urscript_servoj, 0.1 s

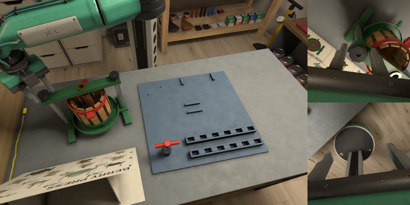R joints 94 42 -81 132 -80 97 -90, 402 -137 330, 0 0 -100, 0 -100 0, 110. L joints 91 4 -96 59 95 -86 121, 704 -32 233, -1 0 -100, -92 39 1, 46. Torso joints 756. Base. Camera 922 426 684, -53 -18 -83, -30 95 -2
servoj([1.6465, 0.7319, -1.4110, 2.2955, -1.3902, 1.6907, -1.5622]) # right
rq_move(0) # right
servoj([1.5949, 0.0703, -1.6830, 1.0283, 1.6525, -1.4927, 2.1182]) # left
rq_move(149) # left
set_torso([0.756])
set_base([0.000, 0.000, 0.0000])

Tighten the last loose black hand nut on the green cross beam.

servoj([1.6501, 0.7319, -1.4081, 2.2944, -1.3846, 1.6929, -1.5626]) # right
servoj([1.6114, 0.0685, -1.7084, 1.0239, 1.6829, -1.4784, 2.6091]) # left
set_torso([0.754])
set_base([0.000, 0.000, -0.0003])
